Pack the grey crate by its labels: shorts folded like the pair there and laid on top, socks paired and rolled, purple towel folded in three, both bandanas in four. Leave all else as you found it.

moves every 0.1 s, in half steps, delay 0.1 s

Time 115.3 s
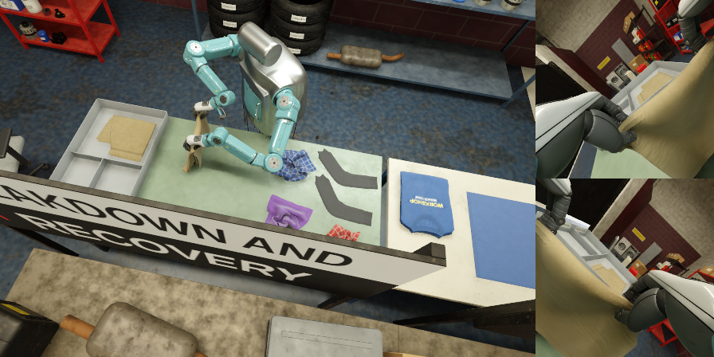C562 R423842517471596502405471507003t516541622i521559625m504560624e420780569 L419842469471596504595529490003t518461623i523442625m504443625e519831442

R502468501e499490507 L502466501499500502500e502476510
R502456501e503470508 L503456500e501464511
R502448501e505460510 L501446498e499456510
R502446501e505460510 L500446500e496456510
R500452500e506462508 L499452502e499458510
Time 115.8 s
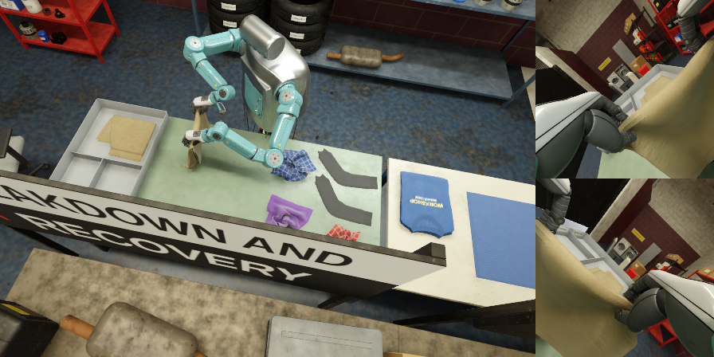C562 R423831517471596502405471507003t516541622i521559625m504560624e420776571 L419831469471596503595530490003t518461623i523442625m504443625e519824444

R500454500e508462507 L500454500e501458508
R500460500e506464505 L500458500e502460507
R500460500e506466505 L500460500e501462508
R500460500e505464507 L500460500e501462508
R500458500e505464507 L500458500e502460507
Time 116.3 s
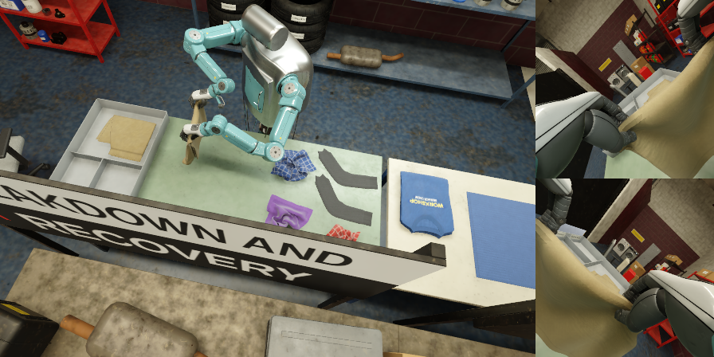C562 R423819517471596502405471507003t516541622i521559625m504560624e422766573 L419820469471596503595529490003t518461623i523442625m504443625e519813447

R500460500e505466504 L500460500e502460507
R500460500e505464504 L500462500e502460507
R500460500e505464504 L500460500e501462508
R500460500e503464505 L500458500e501462508
R500464500e505464504 L500462500e501462508
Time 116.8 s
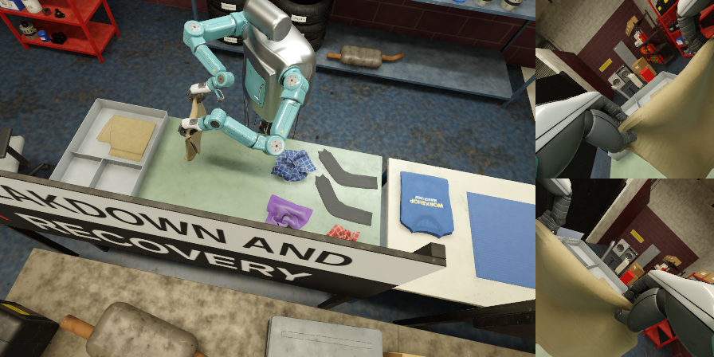C562 R423809517471596502405471507003t516541622i521559625m504560624e423757574 L419809469471596503595529490003t518461623i523442625m504443625e519802449

R500474500e503470503 L500474500e503468508
R500488500 Le502486507
hold
hold
L498496499500500500500
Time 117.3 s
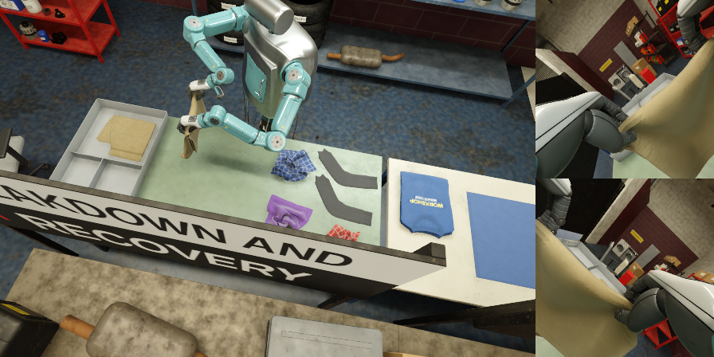C562 R423805517471596502405471507003t516541622i521559625m504560624e424751574 L419805469471596503595529490003t518461623i523442625m504443625e520797451

hold
hold
hold
hold
hold
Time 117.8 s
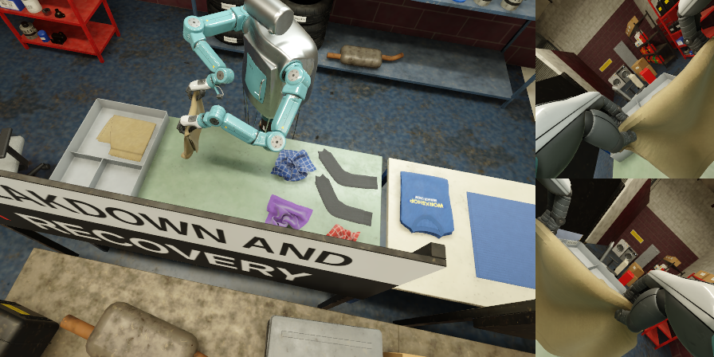C562 R423804517471596502405471507003t516541622i521559625m504560624e424751574 L419805468471596503595529490003t518461623i523442625m504443625e520797451

R500498500
hold
hold
hold
hold
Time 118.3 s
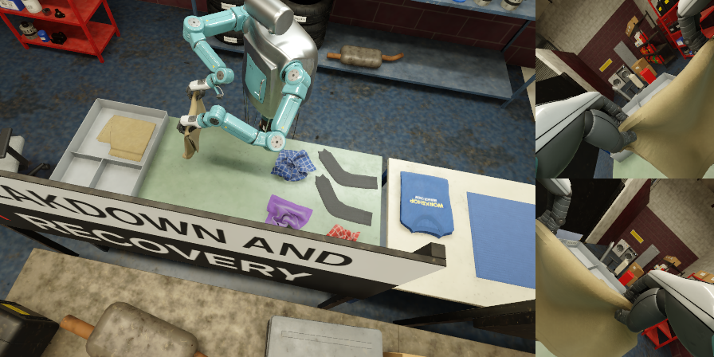C562 R423804517471596502405471507003t516541622i521559625m504560624e424751575 L419805468471596503595529490003t518461623i523442625m504443625e520797451

hold
hold
hold
hold
hold
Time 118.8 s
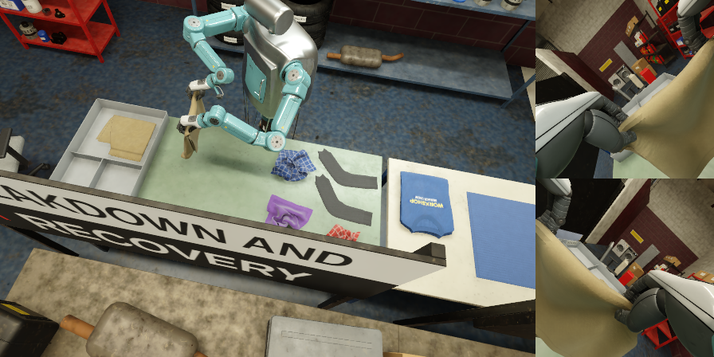C562 R423804517471596502405471507003t516541622i521559625m504560624e424751575 L419805468471596503595529490003t518461623i523442625m504443625e520797451

hold
hold
hold
hold
hold
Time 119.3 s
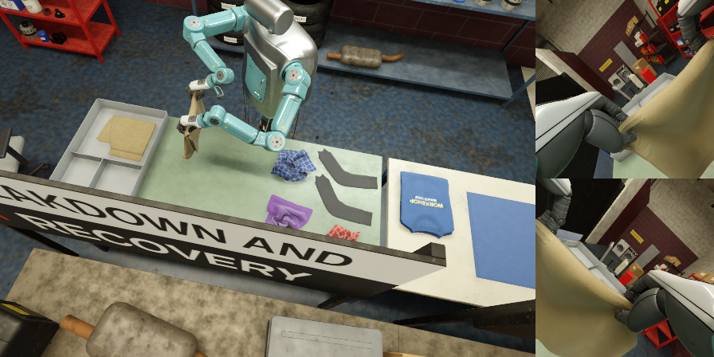C562 R423804517471596502405471507003t516541622i521559625m504560624e424751574 L419805468471596503595529490003t518461623i523442625m504443625e520797450

hold
hold
hold
hold
hold
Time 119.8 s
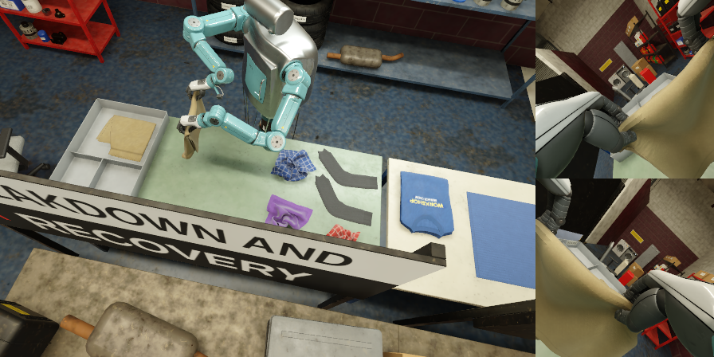C562 R423804517471596502405471507003t516541622i521559625m504560624e424751574 L419805468471596503595529490003t518461623i523442625m504443625e520797450

hold
hold
hold
hold
hold
hold
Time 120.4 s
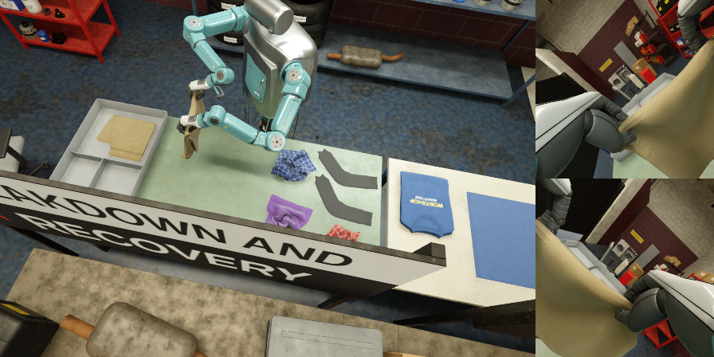C562 R423804517471596502405471507003t516541622i521559625m504560624e424751575 L419805468471596503595529490003t518461623i523442625m504443625e520797450

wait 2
B501497502
B502492505
B504487508
B506481511
B508476515
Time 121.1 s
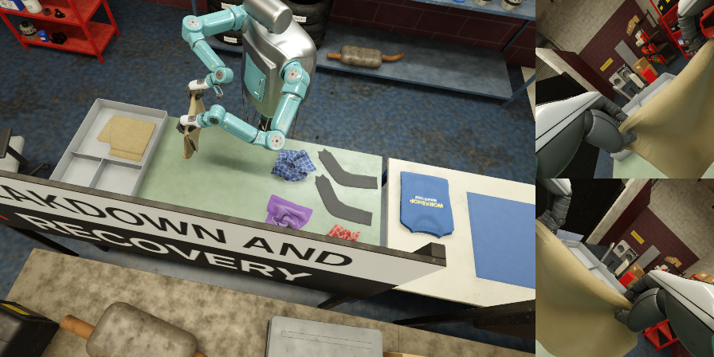C562 R422804518471596502405471506003t516541622i521559625m504560624e421751575 L418805469471596503595529491003t518461623i523442625m504443625e519797453

B510471518
B511467521
B512462524
B514458526
B516454528
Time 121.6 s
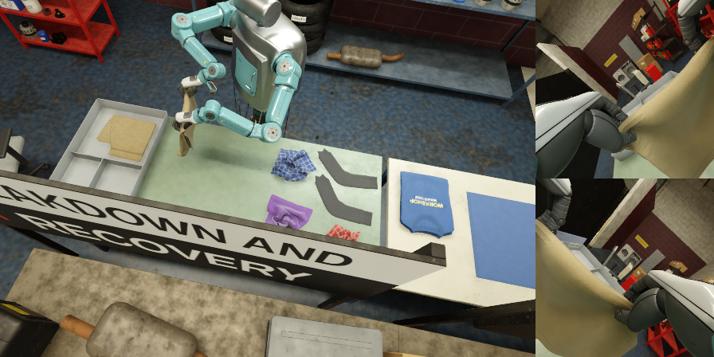C562 R412804522471596500404471499003t516541622i521559625m504560624e408751579 L412805473471596501596529498003t518461623i523442625m504443625e514797464

L499500501 B517450531
B519446533
B520443535
B521441537
B521439539
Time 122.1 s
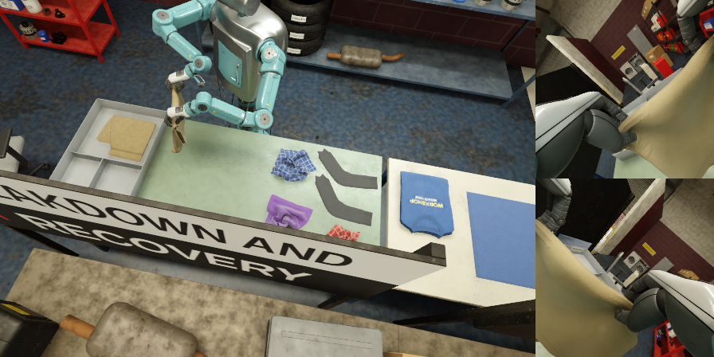C562 R395804528471596496405471487003t516541622i521559625m504560624e384751584 L401805480471596497595529510003t518461623i523442625m504443625e503797483

B522437540
B523435541
B524433542
B524432542
B524432542
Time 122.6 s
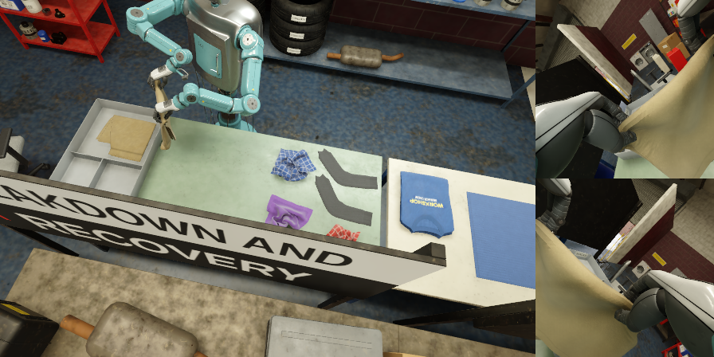C562 R373804532472596492408471472003t516541622i521559625m504560624e353751585 L387805485472596493592529525003t517461623i523443625m504443625e488797504

B524432542
B524432543
B524433542
B524434541
B523435540
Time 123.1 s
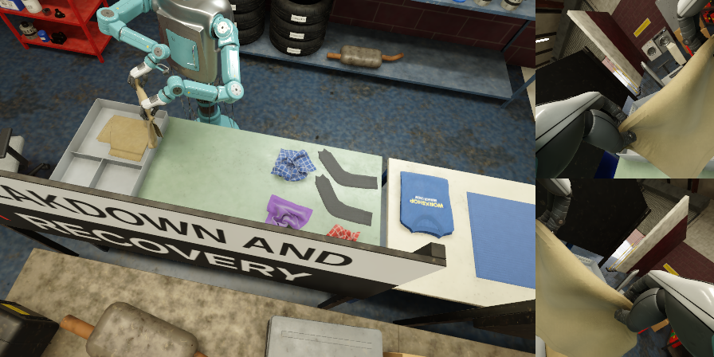C562 R350804532474596487414471458003t516541622i521559625m504560624e321751582 L371805488473596488587529540003t517461623i523443625m504443625e467797524

B522437540
B521440538
B520442536
B519445534
B518448532
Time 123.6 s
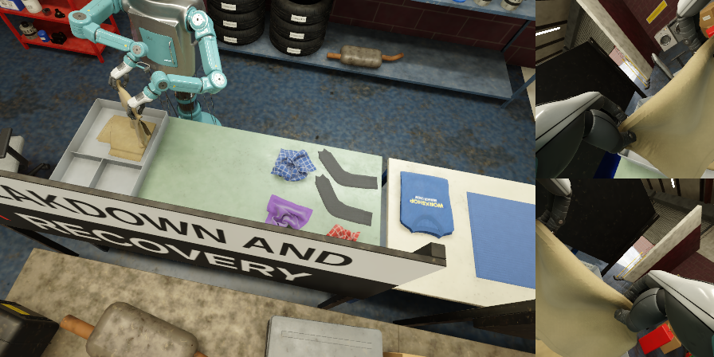C562 R328804529476596483422471445003t516541622i521559625m504560624e293751574 L356805489475596484580529552003t517461623i523443625m504443625e445797539

Lt503467483 B517452530
B515456528
B513460525
B512464522
B510469519
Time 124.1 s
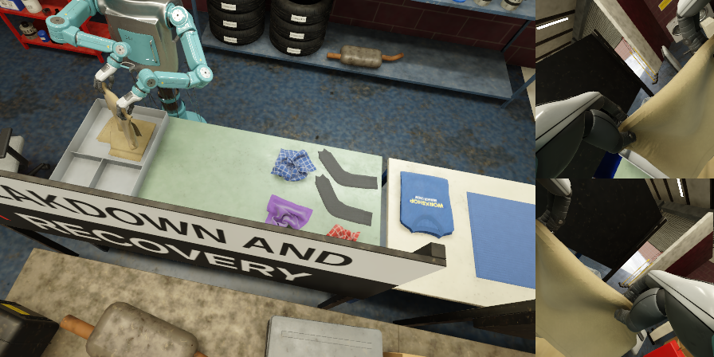C562 R313804525478596481428471437003t517541622i521559625m504560624e272751566 L344805488477596482574529561003t516461623i523443625m504443626e428797547

B509474516
B507479513
B505484510
B503489507
B502494504
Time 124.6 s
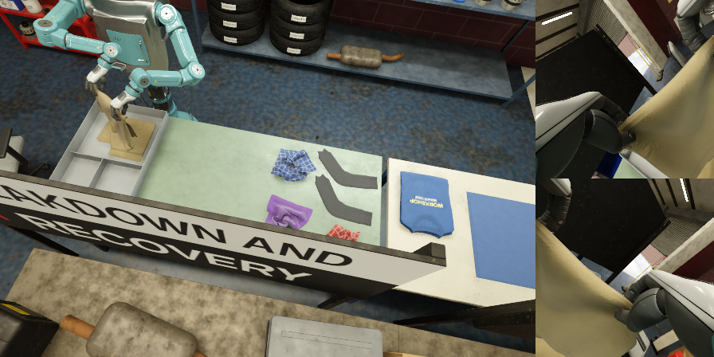C562 R304804522479596480432471433003t517541622i521559625m504560624e262751560 L339805487479596480570529565003t516461623i523443625m504443626e419797551

hold
hold
hold
hold
hold
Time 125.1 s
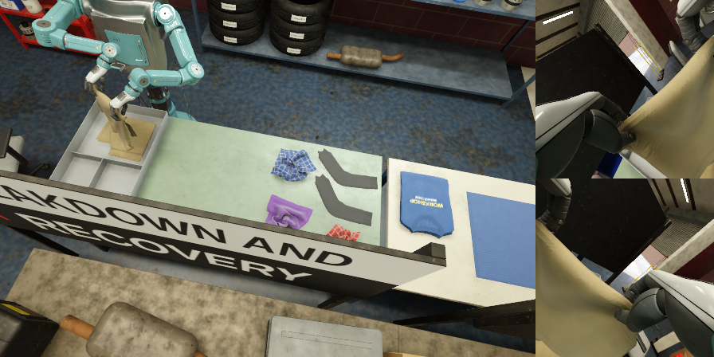C562 R304804522479596479433471432003t517541622i521559625m504560624e261751559 L338805487479596480569529566003t516461623i523443625m504443626e418797551

hold
hold
hold
hold
E498501
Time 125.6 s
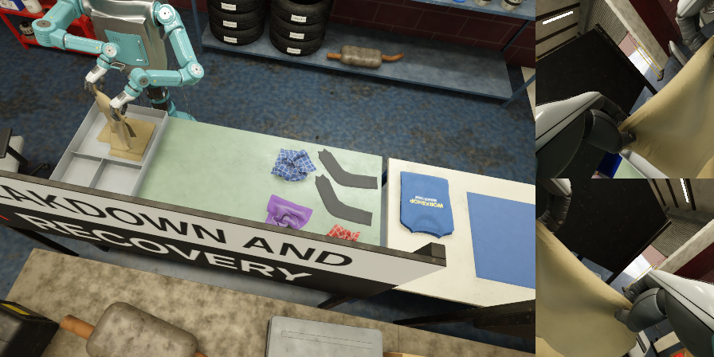C562 R304804522479596479433471432003t517541622i521559625m504560624e261751559 L338805487479596480569529566003t516461623i523443625m504443626e418797552

E483509
E463519
E452524
E461519
hold
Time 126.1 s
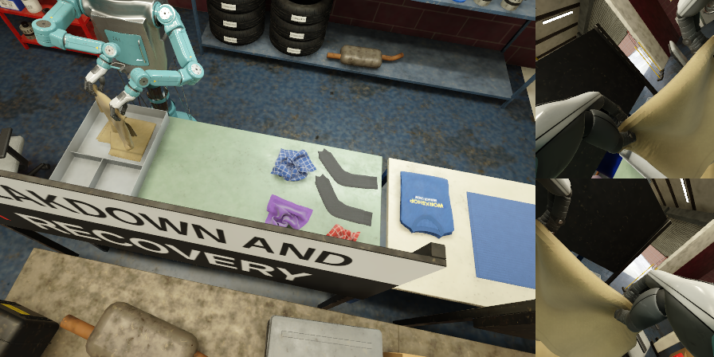C562 R304804522479596479433471432003t517541622i521559625m504560624e261751559 L338805487479596480569529566003t516461623i523443625m504443626e417797552

hold
hold
hold
hold
hold
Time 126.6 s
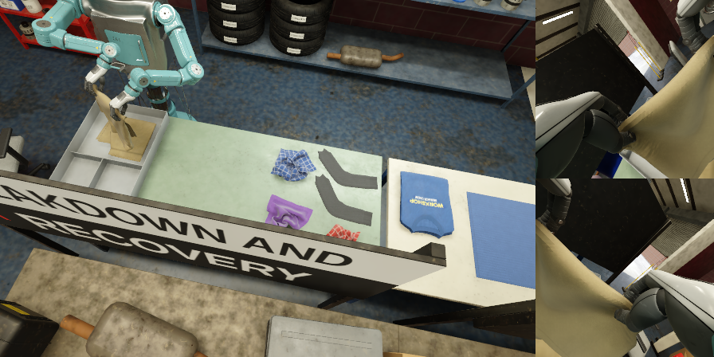C562 R304804522479596479433471432003t517541622i521559625m504560624e261751559 L338805487479596480569529566003t516461623i523443625m504443626e417797552

hold
hold
hold
hold
hold
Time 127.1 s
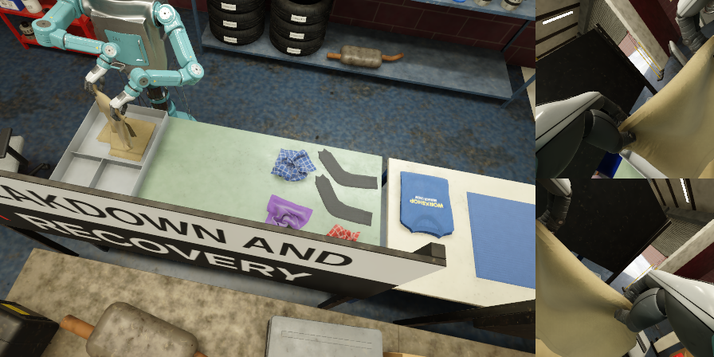C562 R304804522479596479433471432003t517541622i521559625m504560624e261751559 L338805487479596480569529566003t516461623i523443625m504443626e417797552

hold
R493500495500496500500 L498500498500496500500
R486500488500492500500e481482506 L495500495500492500500
R478500480502488500500e475472509 L491498494502488500500
R472498473502484498500e463476511 L488498492502484498500
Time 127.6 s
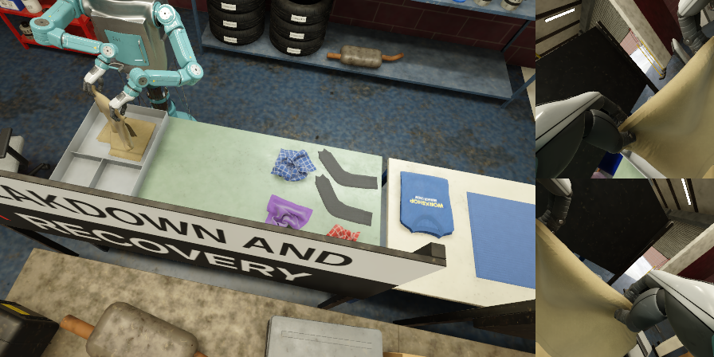C562 R302805520480596479435471430003t517541622i521559625m504560624e259750560 L337805486479596479567529568003t516461623i523443625m504443626e417797551

R470498469502482498500e458482512 L488498492502482498500
R470500469502482500500e458490512 L488500492502482500500
R472500469500482500500 L490498490500482500500
R474500468500482498500 L488500490500482498500
R472500469502482498500i499478490 L488498492502482498500
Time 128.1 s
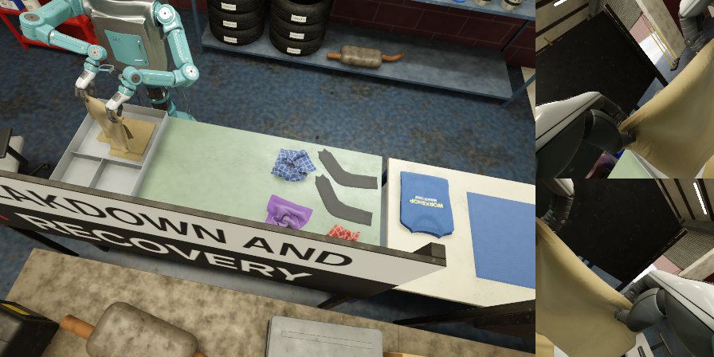C562 R295805512484596477447472420003t517541622i521559625m504560624e249746563 L335805483484596478555527579003t516461623i523443625m504443626e411797549

R472502469502482498500 L486498492502484500500
R473502464502484500500m501490496e461514511 L488500492502484500500
R472504462502484500500i495480491e465516511 L488504492502482498500
R472506461504482497500t501529485e468510512 L488506490504482497500
R472508462504482497500m500489495e468506514 L486508492504482499500
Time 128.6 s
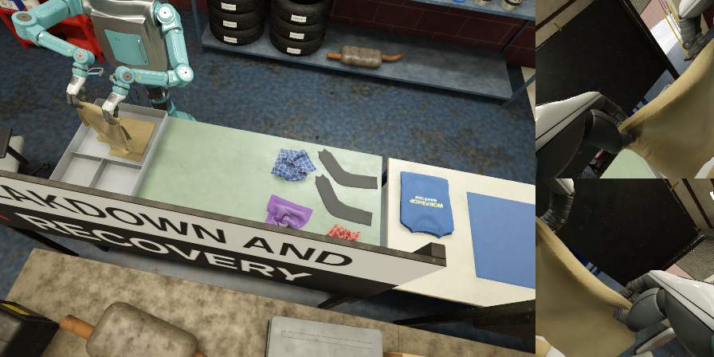C562 R288806502489597477460475412003t519541622i528557624m505561625e239748566 L332806481489597478543525587003t515461623i523443625m504443626e405797547

R475508464502482498500t501530485m500488495e476508511 L486508492502482500500i497523489
R478510468502482500500i491483492 L489512494502484498500
R482512471502484500500 L491512494502484498500
R485514476502486498500m500487494 L495514495502486500500
R490520480502490498500t503530484i493480491 L495520495502490500500
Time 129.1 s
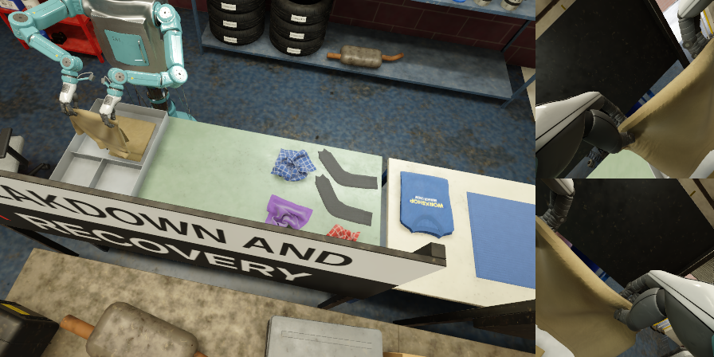C562 R282809493494598479474478406003t517541623i526557625m505561625e233750568 L329808479493598479529522593003t514461623i520443625m504443625e398797545

R492528481502492500500 L495530495502492500500
R493538483502492500500 L495538497502494500500
R493546485500494500500t502531484i490483492 L497546496502494500500
R493552487500494500500e503528495 L497552496500494500500
R496554489500494500500e507522495 L498554498500494500500
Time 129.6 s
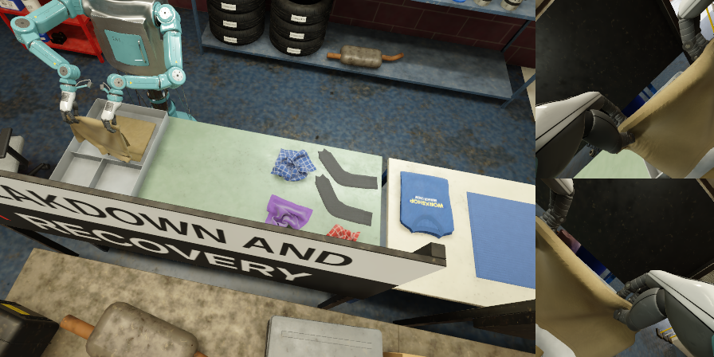C562 R280818489495598480480480404002t518541623i530555624m505561625e232756568 L328818478495598480523520595003t514461623i520443625m504443625e395800547

R499546492500494500500e504522497 L500546498500494500500
R500534498 L500534498
R500518500500498500500 L500518500500498500500
hold
hold
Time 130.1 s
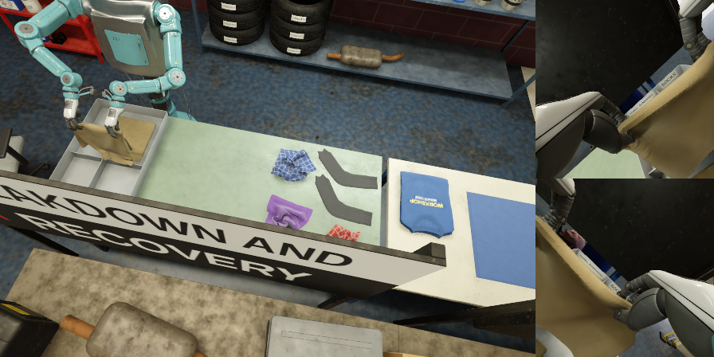C562 R280827487496598480484480403002t517541623i530555624m505561625e233761567 L327827478496598480519520596003t514461623i520443625m504443625e394804549

hold
hold
hold
hold
hold
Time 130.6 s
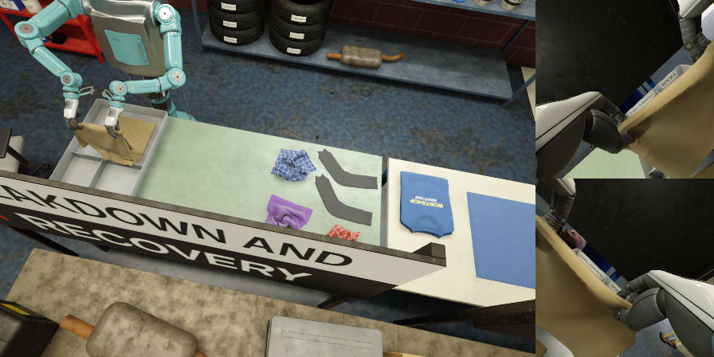C562 R280827487496598480484480403002t517541623i530555624m504561625e233761567 L327827478496598480519520596003t514461623i520443625m504443625e394804549

L500500500
hold
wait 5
R499508496 L499508496
R499520494500498498500 L499520494
R499532494 L499532494
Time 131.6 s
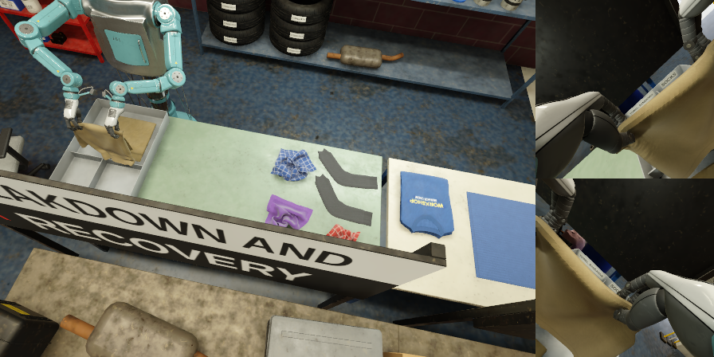C562 R280828487496598480484480403002t517541623i530555624m504561625e233762567 L327828478496598480519520596003t514461623i520443625m504443626e394805549

R497536496 L501538496
R501536506502500500500 L503538506502500500500
R503534518 L505534517
R508532529e493512505 L506530529
R507530537e491510506 L507530537
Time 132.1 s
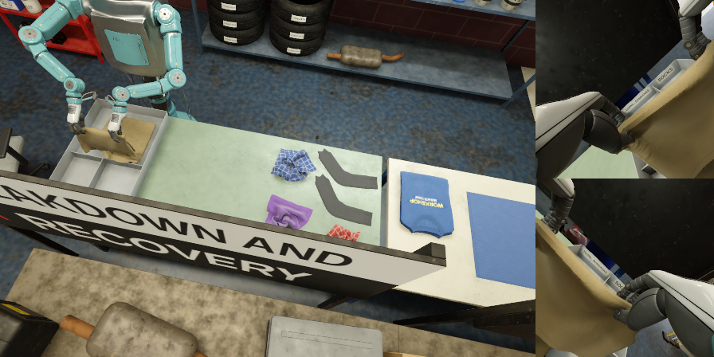C562 R280837488497598481484481403002t517541623i530555624m504561625e234768567 L328837478496598481519519596003t514461623i520443625m504443625e394808552

R507528539e491512506 L507528539
R507528539502500500500e491514506 L509528539502498500500
R509530537 L509530537e519516517
R509532535 L506532533502500500500
R506530533 L506530531
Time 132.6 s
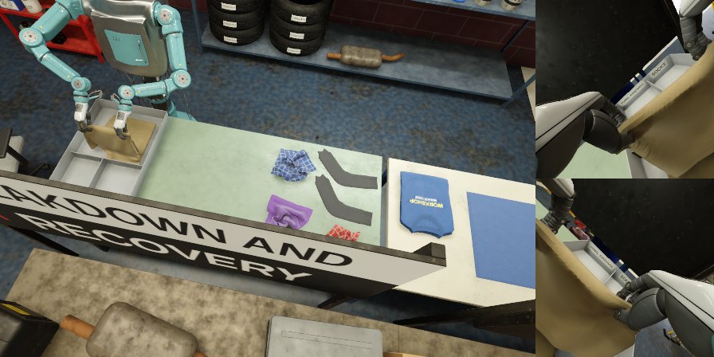C562 R282845498497598482484482403002t517541623i530555624m504561625e232771568 L330845488496598482519518596003t514461623i520443625m504443625e399814557

R506530533502500500500 L506532533502500500500
R506530533 L506530533
R506530531 L508530533502500500500
R506530533502498500500 L506530533
R506528533e499514504 L506530533502500500500
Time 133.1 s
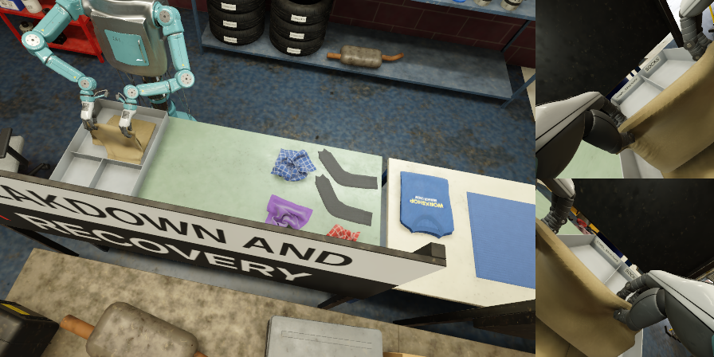C562 R284853506497598483484482403002t517541623i530555624m504561625e231777570 L331853497497598483519517597003t514461623i520443625m504443625e403818563

R506528533502500500500e501514504 L506530533
R508530533e503518504 L508530533
R509530535e501520504 L509530535502500500500
R507528535 L506528533
R506528533502500500500 L506528533
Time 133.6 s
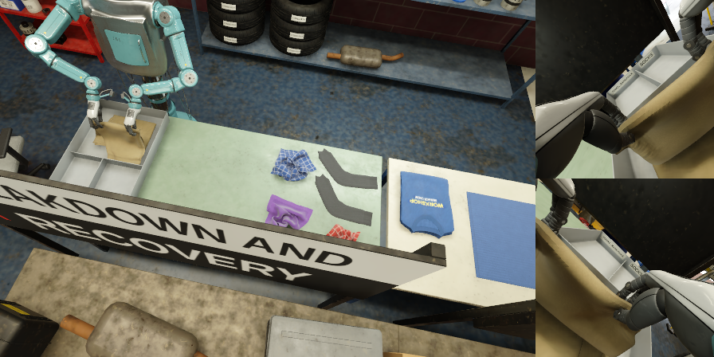C562 R286861515498599484484484403002t517541623i530555624m504561625e231782571 L333861506497599484519516597003t514461623i520443625m504443625e406822569

R506528533 L506528533
R507528535502500500500 L507530535502500500500
R507528535 L507528535e512506518
R507528535502498500500 L506528533502500500500e514504518
R508528533 L508528533
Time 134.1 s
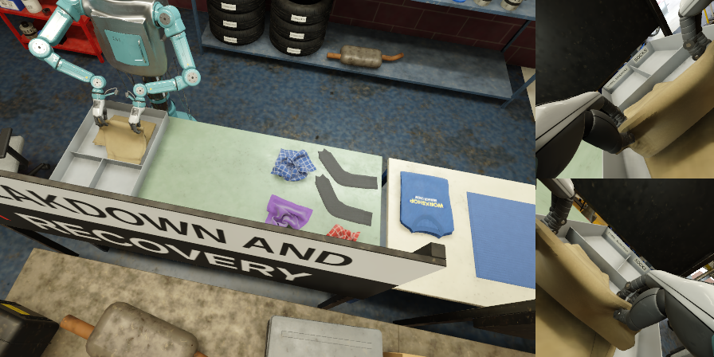C562 R287868524498599485483485403002t517541623i530555624m504561625e231788573 L335868515497599485519515597003t514461623i520443625m504443625e409825575

R506528533502500500500 L507528535502500500500
R507528535e507520505 L507528537
R507528535502500500500e507518505 L507528535502500500500
R507528535e505520507 L508528533
R507528535502500500500e506522509 L507528535502500500500
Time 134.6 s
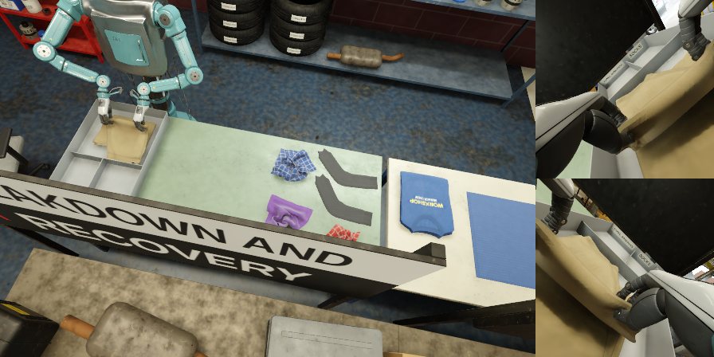C562 R289876534498599486484486402002t517541623i530555624m504561625e232793575 L337876524497599486519514597003t514461623i520443625m504443625e412827581

R507526537e506522509 L507528537502500500500
R509526537502500500500 L507528537
R509526535 L509526535502500500500
R505522528502498500500 L505520528
R504516522 L504516520502500500500
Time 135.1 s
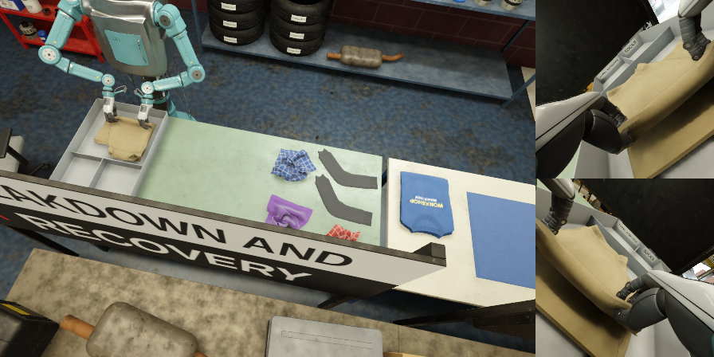C562 R291883543498599488483487402002t517541623i530555624m504561625e234799577 L339883533497599488519513597003t514461623i520443625m504443625e414829587

R502508512m500487494 L502510512
R501502506502500500500 L501504506
hold
hold
hold
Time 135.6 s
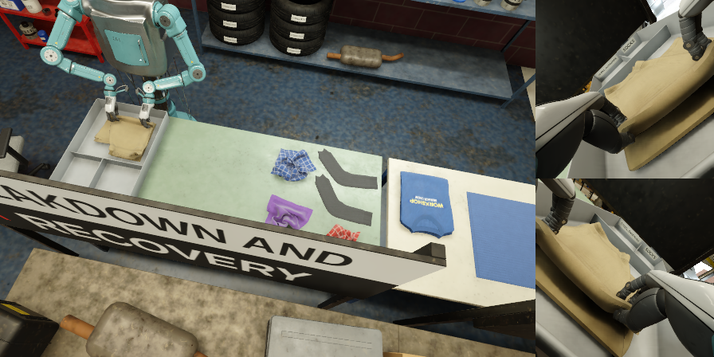C562 R291885546498599489484488402003t517540623i530555624m504561625e234801578 L339885536497599488519512597003t514461624i520443625m504443625e415829589

R500502502 L500502502
R501500504 L501500506
R501500508 L501500508
R501500508t502530485i490484493m501488495 L501500506
R501500506t502526488i491486494m501489496 L501500506t504474488i500518492m500510495
R499500506t502524489i493486494m501490496 L501500506t502491497i501506498m500503498
R499500506t503517493i497489496m500492497 L501500506t501504501i501498500m500497500
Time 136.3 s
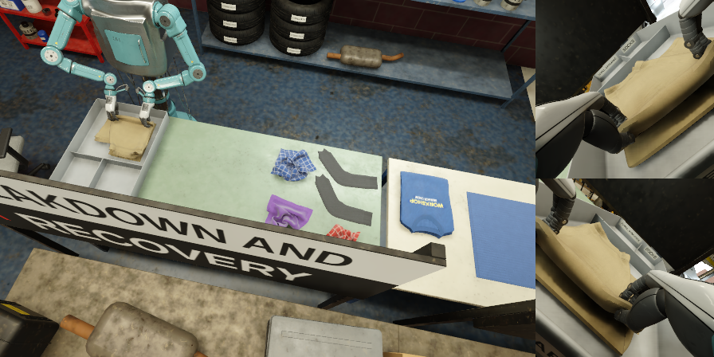C562 R292885547499599489484489402003t515541623i523558625m504561625e234801579 L339885538497599488519512597003t514461624i520443625m504443625e415829590

R501498506t501503499i497497499m500496499 L501500506i502498500m500498500
R501498506t501489501i498506500m500503500 L501498506t501510501i501492500m500492500
R501498506t501493501i500502500m501499500 L501498506t501504500i501497500m500497500
R501496504t501488501i500507500m500505500 L501496504t501509499i500492499m501492499
R502496502t500494500i500503500m500502500 L502496502t500502500i500498500m500499500
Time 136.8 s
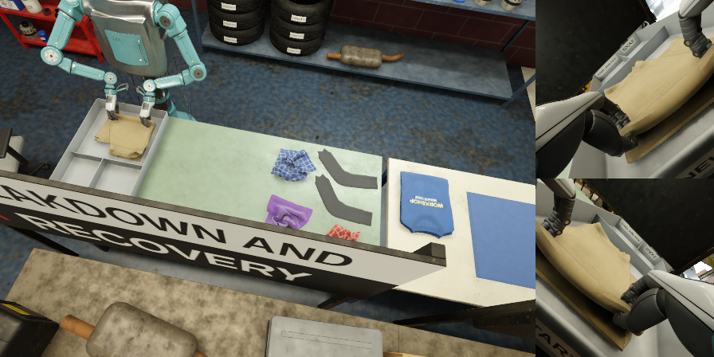C562 R292885549498599489484489402013t515533624i521562625m504562626e234802579 L340885539497599488519512597018t515470625i522437625m504437625e416829591

R502494502t500490500i500507500m500508499e503494493 L502494502t500504500i499496500m500496500
R500492502t500499500i500501500m500502500 L500492502i500498500m500497500
R500490500t500498500i500504500m500504500 L498490502t500502500i500497500
R500490500i500502500 L500490500m500498500
R500494500
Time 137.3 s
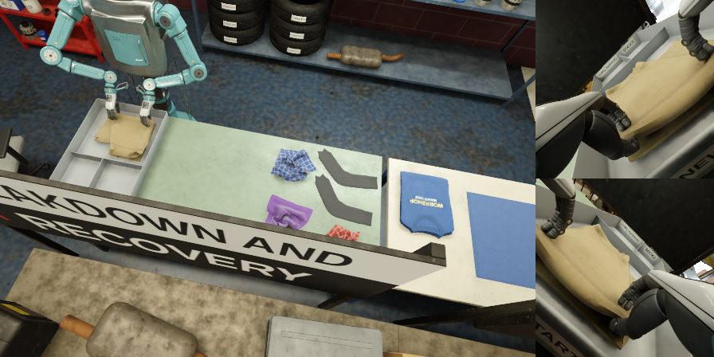C562 R292883549498599489484489402027t515525625i521567625m504568625e234801578 L340883540497599488519512597028t515475625i521432625m504432625e416829591

hold
hold
R500488500t500499500i500501500 L498488500t500501500m500499500
R500476500t500498500i500502500m500501500 L498474500t500502500i500498500m500498500e502494489
R500462500 L498462498e503492485
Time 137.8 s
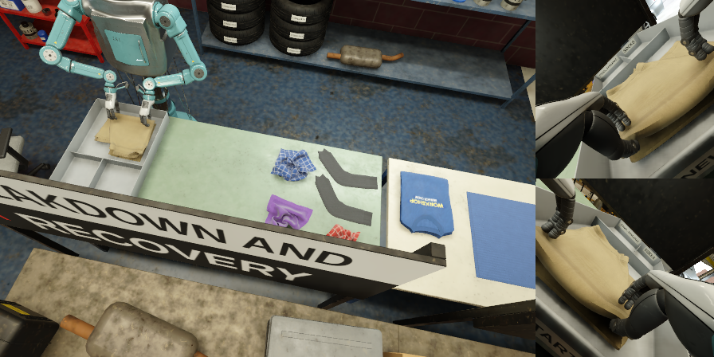C562 R292881549498599489484489402030t515524625i521569625m504569625e233800578 L340881540497599488519512597029t515475625i521431625m504431625e416829591

R498454498t500498500i500502500m500502500 L500454498t500502500i500498500m500498500
R497452496 L501452496
R497456494t500498500i500502500m500502500e490474492 L501456494t500502500i500498500m500498500
R492460491i500501500m500502500e486470492 L506460491
R484462489t500498500i500502500m500502500e479468498 L512462486502502500500t500502500i500498500m500498500
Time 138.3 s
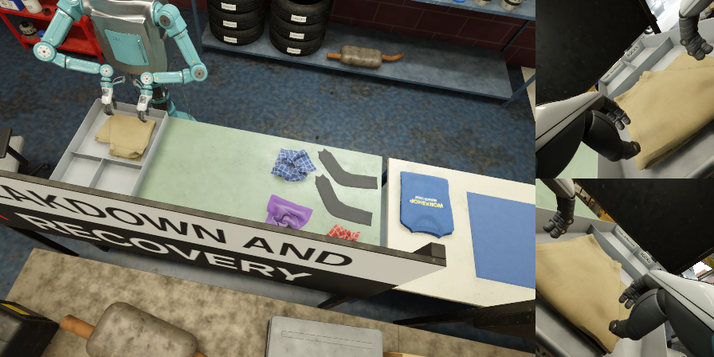C562 R292870549499599489484489402035t515522624i521572625m504572625e230794577 L340870539497599488519512597034t515478625i521428625m504428625e417828587

R477464486500498500500 L517462481t500502500
R470464483t500498500i500502500m500502500 L522464477t500502500i500498500m500498500
R464468480502498500500 L527466472t500502500m500499500
R457470478502498500500t500498500i500502500m500502500 L533470469502502500500t500502500i500498500m500498500
R452472474t500498500 L538472466m500499500
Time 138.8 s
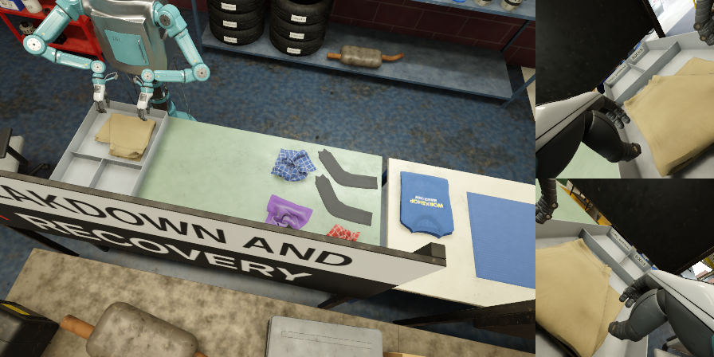C562 R285860545499599489485489402040t515520624i521575626m504574625e223785578 L345860534497599489520511597040t515480625i521425625m504425625e422823583

R450476473500498500500m500502500e463458521 L540476464t500502500m500499500
R457482476m500501500 L535482469500502498500m500499500
R466488482 L526488475
R482494491 L513494485500500500500
hold
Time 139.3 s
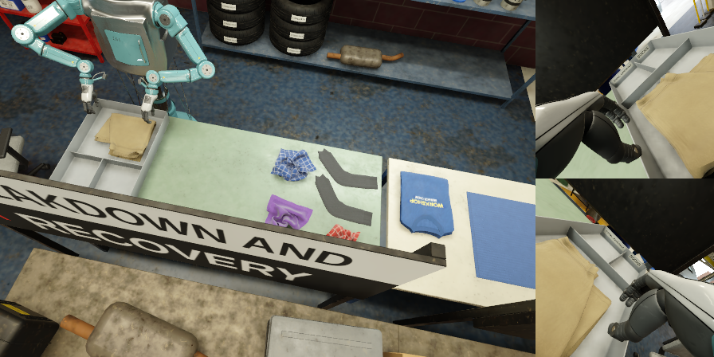C562 R274855539499599490487489401043t515518624i521576626m504576626e214776584 L354855526498599490522510597043t515482625i522424625m504424625e429817580

hold
hold
B500501500
B500504500
B499508499
B498512498
